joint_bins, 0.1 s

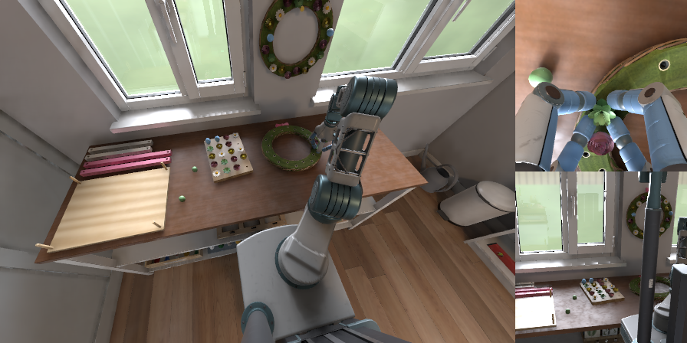R joints 43 -15 31 101 0 48 -79, 541 -298 823, 1 0 -100, 62 78 0, 26, tips 0 -22 156, 23 0 157, 0 23 156, -22 0 157. Torso joints 529. Base. Camera 8 149 1489, 56 -12 -82, -21 -98 0

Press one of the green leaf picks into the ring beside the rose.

128 128 125 128 128 131 128 18 128 128 128 128 128 128 128 128 128 128 128 128 128 128 128 128
